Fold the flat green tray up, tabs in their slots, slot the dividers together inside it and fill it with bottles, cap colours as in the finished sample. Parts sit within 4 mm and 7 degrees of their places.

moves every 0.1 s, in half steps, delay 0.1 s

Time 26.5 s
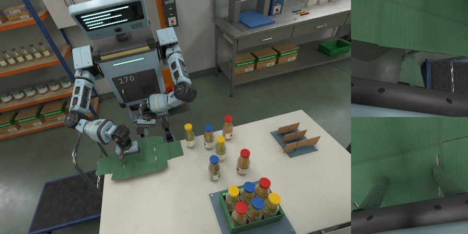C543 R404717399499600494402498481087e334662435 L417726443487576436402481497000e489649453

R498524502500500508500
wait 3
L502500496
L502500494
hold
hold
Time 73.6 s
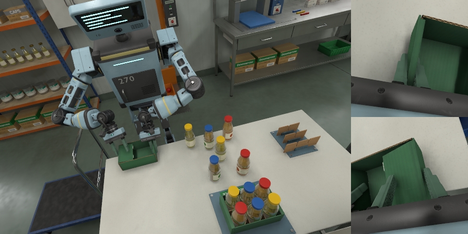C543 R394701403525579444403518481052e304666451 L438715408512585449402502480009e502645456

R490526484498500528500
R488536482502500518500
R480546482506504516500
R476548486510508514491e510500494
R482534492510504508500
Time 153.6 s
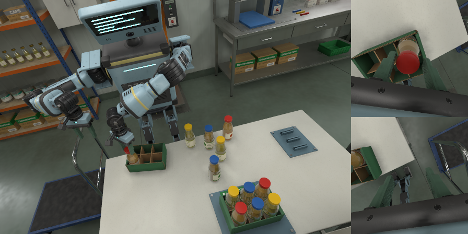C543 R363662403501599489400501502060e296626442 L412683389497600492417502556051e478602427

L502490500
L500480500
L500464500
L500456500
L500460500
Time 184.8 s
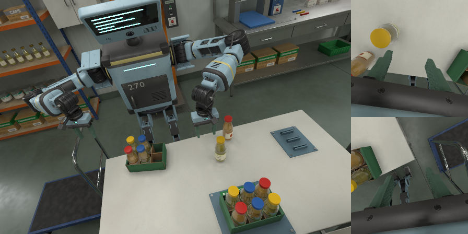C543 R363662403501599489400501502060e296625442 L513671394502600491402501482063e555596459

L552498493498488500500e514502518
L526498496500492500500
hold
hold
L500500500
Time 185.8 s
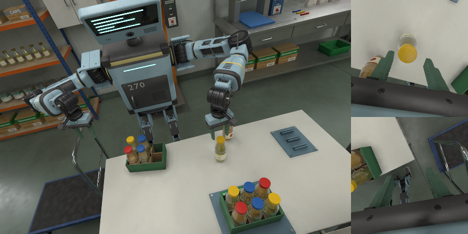C543 R363662403501599489400501502060e296626442 L526675393504600491404501472056e559599463

L502538498
L502524498
L500512498
L500504500500500500497
L500500500
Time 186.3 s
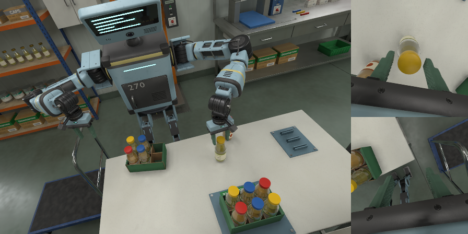C543 R363662403501599489400501502060e296626442 L527684393504600491404501472056e559603462

L500500500500500500460
L500500500500500500460
L500500500500500500460
hold
hold
hold
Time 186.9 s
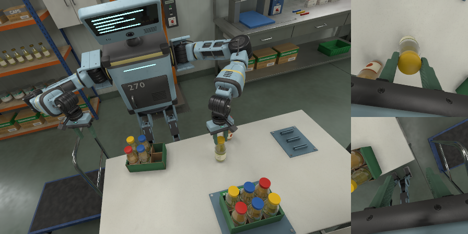C543 R363662403501599489400501502060e296626442 L527684393504600491404501472039e559603462

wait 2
L500488500
L496478500500502500500
L480472498500506500500
L460476499500510500500
L432472499500514500500
L412468497500518500500
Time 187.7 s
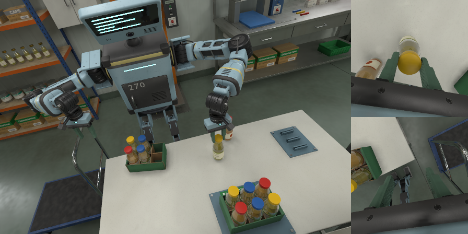C543 R363662403501599489400501502060e296626442 L523680393503600491403501476039e558601461

L402468496500522500500e461474461
L404468499500522500500
L404466499500522500500
L404468499500522500500
L402468496500524500500e445478459
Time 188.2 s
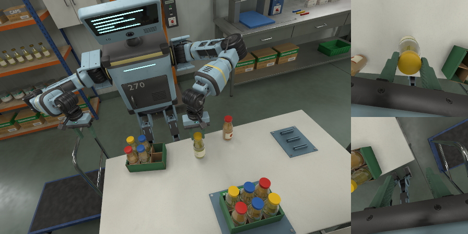C543 R363662403501599489400501502060e296625442 L497671392502600491400501495039e547596451

L402468496500524500500e441478461
L404468497500522500500e439480463
L404468499500522500500e437482465
L404468499500522500500e435486467
L402464496498522500500e432486471
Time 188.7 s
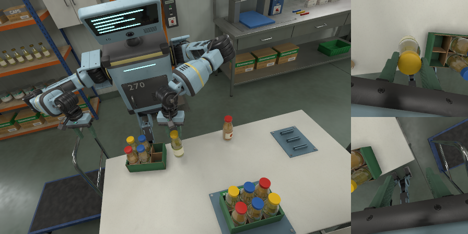C543 R363662403501599490400501502060e296626442 L471664391500600491401502516039e531591440

L404468497498522500500e428488473
L408472499500522500500e428492475
L426474497500518500500e442492483
L450482499500512500500
L476490500
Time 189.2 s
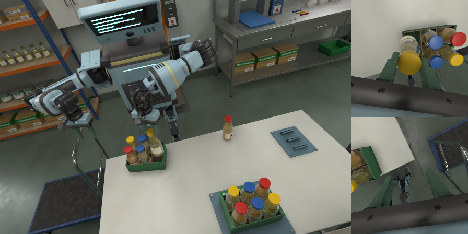C543 R363662403501599490400501502060e296626442 L446656390499600491406502535039e513588433

hold
L500496500
hold
L500500500
L500514502
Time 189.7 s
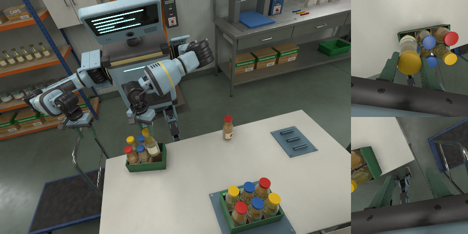C543 R363662403501599489400501502060e296626442 L443655389498600491407502537039e510588433

L502528502
L502536502
L502538502
L500536500
L500530500
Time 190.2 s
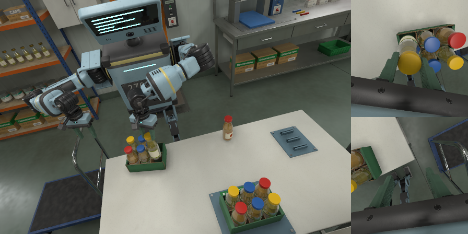C543 R363662403501599490400501502060e296626442 L443663390498600491407502537039e510592431

L500524502e498506498
L500516502
hold
L500500500
hold
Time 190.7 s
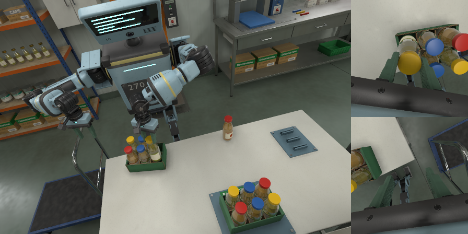C543 R363662403501599489400501502060e296625442 L443669390498600491407502537039e510594430

hold
L500512500
L500528498
L502548496
L502556496
L502548498e496520494
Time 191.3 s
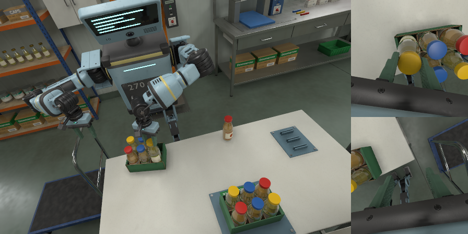C543 R363662403501599489400501502060e296625442 L443675389498600491407502537039e510598429

L502530498
L502512500
L502504500498500498512
hold
hold
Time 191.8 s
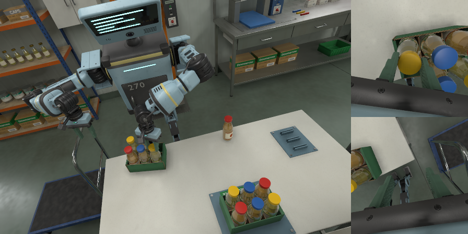C543 R363662403501599489400501502060e296626442 L443683389498600491407501538039e509602428

hold
hold
L500492500
L500480500
L500464500
L500456502
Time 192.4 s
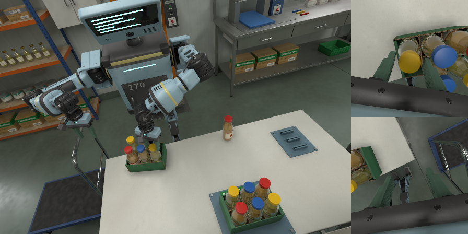C543 R363662403501599490400501502060e296626442 L444681389499600491407502537051e509601428

L500462502
L502474502
L520486508502494500500
L542494517502488500503e540484517
L570500525500482500500e562480527
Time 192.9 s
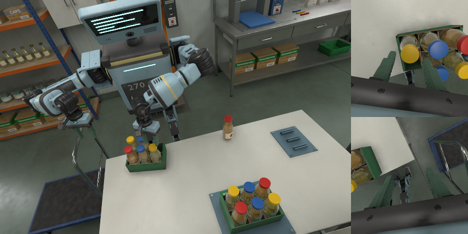C543 R363662403501599490400501502060e296626442 L445672390499600491407502536051e512596430

L589500533500476500500e579482537
L599500538502472500500e587486543
L601498538500472500503e585488549
L599500540500472500500e583490555
L597496538500474500500
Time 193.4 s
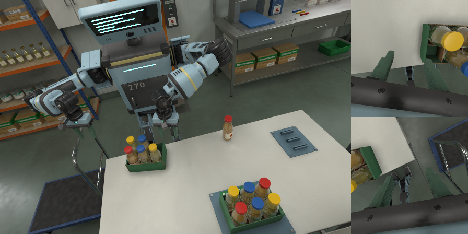C543 R363662403501599490400501502060e296626442 L469672399500600491401501515057e532592440

L599500538502474500500
L599500538502474500503
L599498538500472498500e567504573
L599500538500472498500e561504577
L597498538500474500500
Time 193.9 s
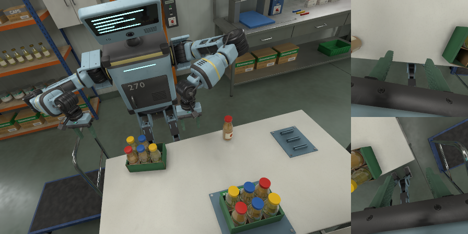C543 R363662403501599489400501502060e296626442 L496672409502600491401501489060e553593458

L597500538500474500503
L599500536500472500500e555540589
L599498536500472500500e549554591
L599498538500474498500e539554589
L595498535498474498503e529540588
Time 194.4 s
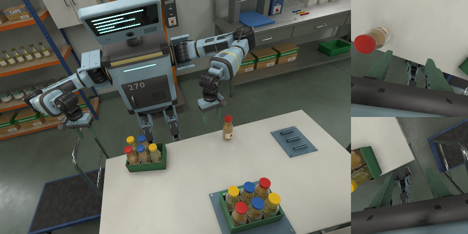C543 R363662403501599490400501502060e296626442 L523672419504600492407500464063e569602483

L576502529500480500500
L554498519500486500500
L528500508500492498500
L508500502
L500500500
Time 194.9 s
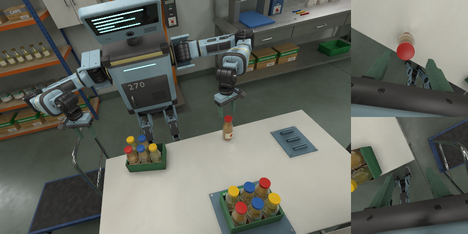C543 R363662403501599489400501502060e296625442 L541671426506599492414500449066e573610499

hold
L502502500500500500497
L504518502
L508536504500500500494
L508548502
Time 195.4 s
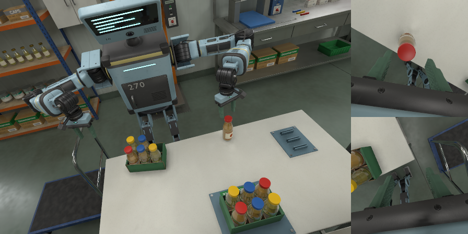C543 R363662403501599489400501502060e296625442 L541673427506599492414501449063e573610499

L506548500500500500497
L502538498
L500526498
hold
hold
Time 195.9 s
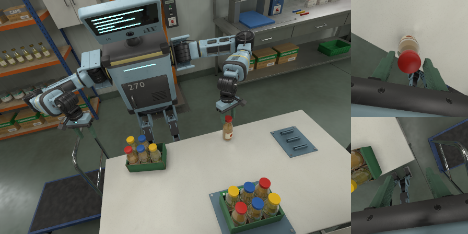C543 R363662403501599489400501502060e296625442 L542684427506599492414501449054e573613498

L500500500
L500500500500500500460
L500500500500500500460
L500500500500500500460
L500500500500500500490
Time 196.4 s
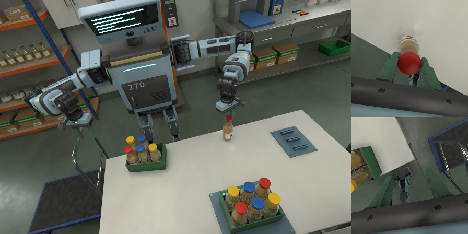C543 R363662403501599489400501502060e296625442 L542684427506599492414501449039e573613498

L500500500500500500490
L500500500500500500490
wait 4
L500488500
L496476498
L478474494500506500500
L456478491500512500500
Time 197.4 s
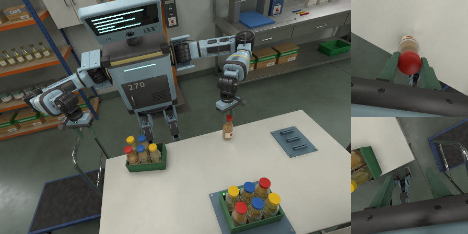C543 R363662403501599489400501502060e296625442 L542682427506600492414501449039e574613498

L428476487500520500500
L408472481500526500500
L398470478502528500500
L398470480502528500500
L398472480500528500500
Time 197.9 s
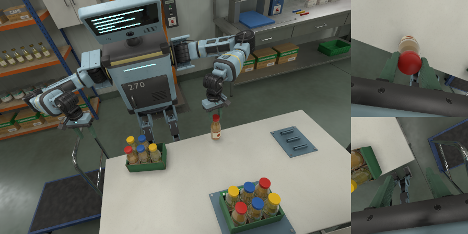C543 R363662403501599489400501502060e296625442 L522676422504600492406501466039e570606484

L400472480500528500500e455466417
L400470480500528500500e447462419
L400470478500528500500e443464423
L398470478500530500500e437468425
L398474480500530500500e433474429
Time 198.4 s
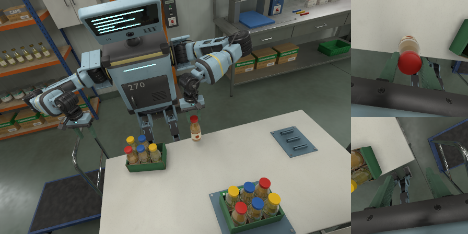C543 R363662403501599489400501502060e296625442 L495668416502600491400502492039e557597462

L400470478500528500500e429476435
L400470478500528500500e427476441
L398472480500528500500e423482443
L398470478498528500500e421484449
L400470478498528502500e419486457
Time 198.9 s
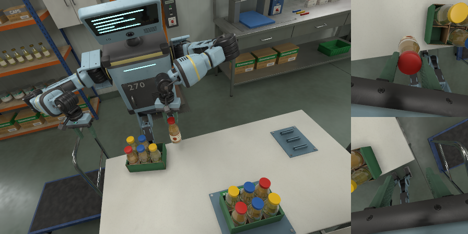C543 R363662403501599490400501502060e296626442 L467661411500600492402502520039e537591444

L404472481498528502500e419488463
L422476483498524500500e432490473
L444484489500516500500
L472488494
L492498498500502500500
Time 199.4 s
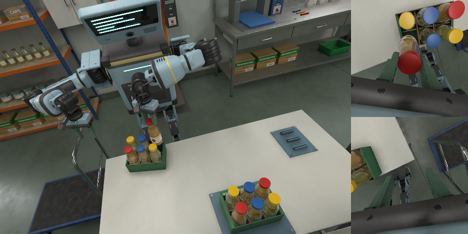C543 R363662403501599489400501502060e296625442 L444655406498600491409502541039e518588435

L502498500
hold
hold
hold
L500512500
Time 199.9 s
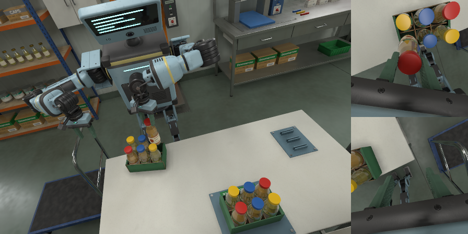C543 R363662403501599489400501502060e296625442 L443655405498600491409502542039e517589434

L500528500
L500538500
L500538500
L500536500
L500532502
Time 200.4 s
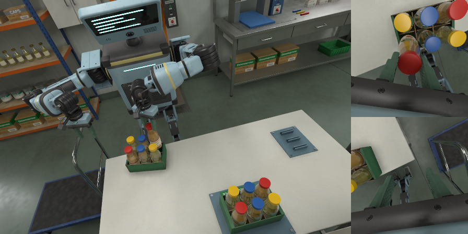C543 R363662403501599490400501502060e296625442 L443663405498600491409502542039e517593433

L500524502
L500516502
L500506500
hold
hold
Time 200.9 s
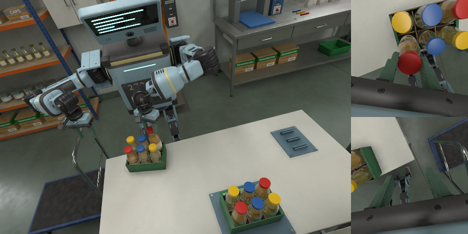C543 R363662403501599489400501502060e296625442 L443669405498600491409502542039e516596431

hold
L500512502e498500500
L502530502e498508496
L502548504e498522492
L502558504e496530490
L500546502e496522494
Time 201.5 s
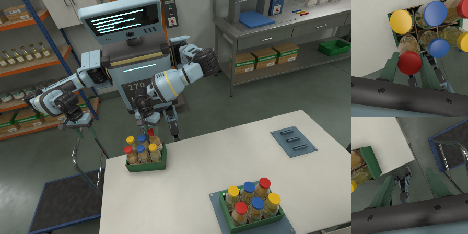C543 R363662403501599490400501502060e296626442 L443675406498600491409502542039e516599430

L500530502e498516496
L500512502e500508498
L500504502500500500512e500502500
Le500498500
hold
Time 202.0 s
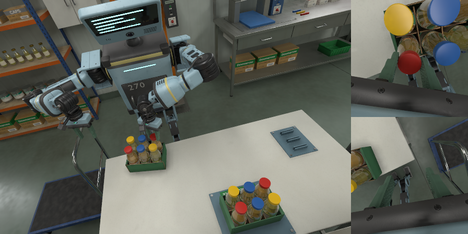C543 R363662403501599489400501502060e296626442 L443683406498600491409502542047e515603429

hold
hold
L500492500
L500480500
L500464500
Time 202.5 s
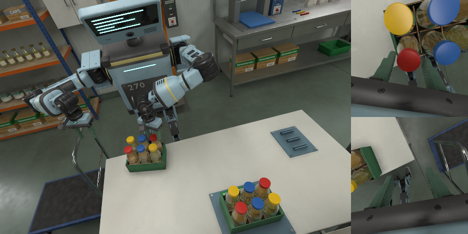C543 R363662403501599489400501502060e296626442 L443682406498600491409502542051e515602429

L500454500
L500460500
L502474500
L516484500500496500500
L536490501500490500503
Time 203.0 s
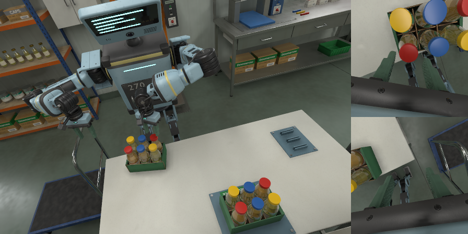C543 R363662403501599489400501502060e296626442 L443673406498600491409502542051e516598431

L562490503500484500500e552486525
L582486503500480500504e567484537
L590482503500476500500e573488543
L590482503500476500500e573490547
L590486505502476500500e571496549
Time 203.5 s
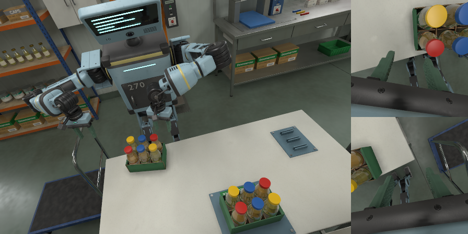C543 R363662403501599489400501502060e296625442 L461669407499600490404502528056e531594439

L590482503500476500503e567496553
L590482503500476500500e565498557
L586484503500478500500e557500555
L568486501500482500500
L546492503500488498500
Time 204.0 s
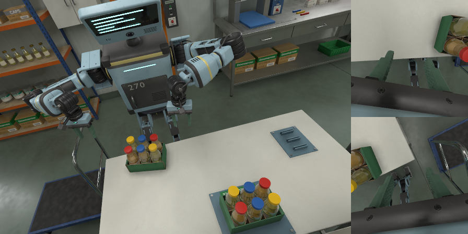C543 R363662403501599489400501502060e296626442 L485665408500600490400501506059e549594453

L522496500500494498500
hold
L500500500
hold
hold
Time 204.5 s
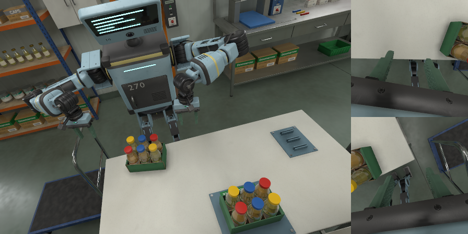C543 R363662403501599489400501502060e296626442 L491663408501600490400501500059e553594457

hold
hold
hold
hold
hold
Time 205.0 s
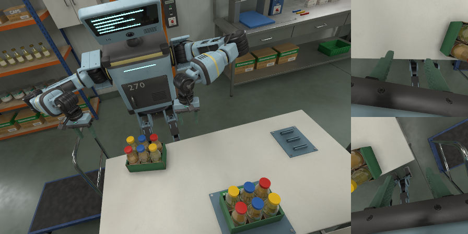C543 R363662403501599489400501502060e296626442 L491663408501600490400501500059e553594457

done
